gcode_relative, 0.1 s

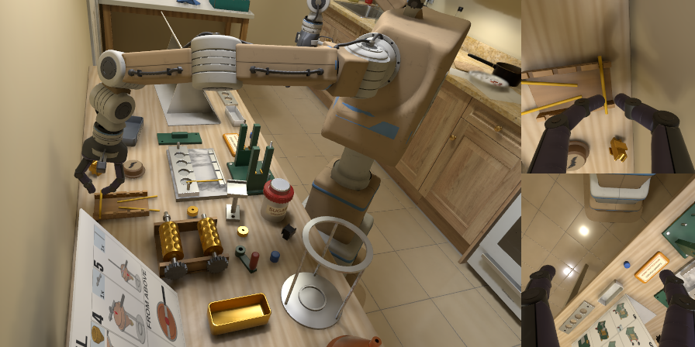R 280 -40 245, 0 0 -100, 0 100 0, 126, tips 0 -74 146, 0 74 147. L 449 603 64, 13 13 -98, 68 71 19, 11, tips 0 16 145, 0 -12 145. Base. Camera -139 1016 671, 33 -73 -59, -83 -52 18

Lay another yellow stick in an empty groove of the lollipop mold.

T2 G91 G1 X0.3 Y0.0 Z-1.6 A0.1 B0.0 C0.2 S3.7
T2 M100 (thumb) 0.0 1.0 0.9
T2 M100 (index) 0.0 -2.8 1.4
